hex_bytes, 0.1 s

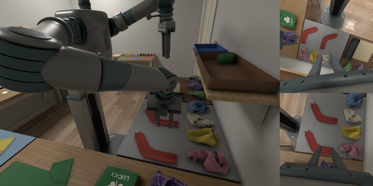R 90 416 477, 8 96 28, 96 0 -28, 42. L 136 161 753, 4 100 1, -16 0 99, 35. Camera 1377, -2 46 89, 100 5 0

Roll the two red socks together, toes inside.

7DC849804805778801B5D89B7D98D37F280F7CEBF4
